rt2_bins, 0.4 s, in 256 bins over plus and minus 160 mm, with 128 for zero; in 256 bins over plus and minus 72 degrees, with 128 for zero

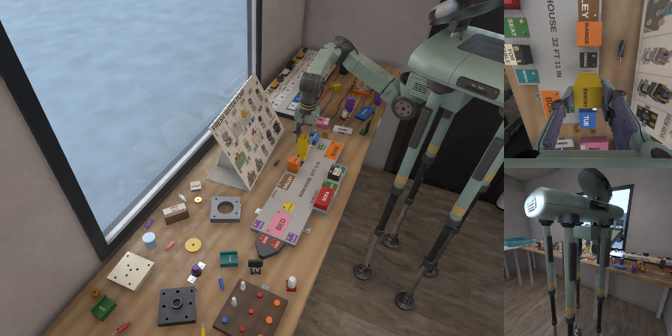R 436 401 918, 0 0 -100, 94 34 0, 41. Base. Camera -239 1324 1814, 53 -50 -69, -69 -72 0

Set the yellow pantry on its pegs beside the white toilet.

0 128 128 126 128 128 128 185 128 128 128
